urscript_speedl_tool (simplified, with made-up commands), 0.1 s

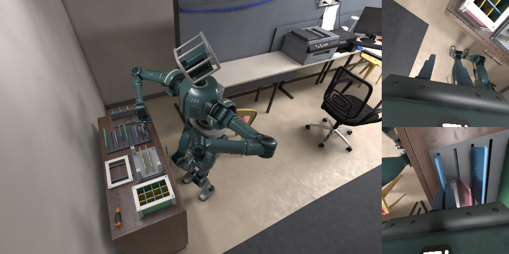R -343 1111 1039, 0 100 0, -93 -1 -38, 3. L 28 897 558, 0 100 0, -67 0 75, 44. Base. Camera 1975, 0 72 69, 100 1 0

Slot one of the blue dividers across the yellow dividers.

right: speedl(in_tool([-0.001, 0.000, -0.019, 0.00, 0.00, 0.00]), a=5)
right: rq_move(255)
left: speedl(in_tool([0.000, 0.000, 0.000, 0.00, 0.00, 0.00]), a=5)
left: rq_move(154)
set_base([0.000, 0.000, 0.00])
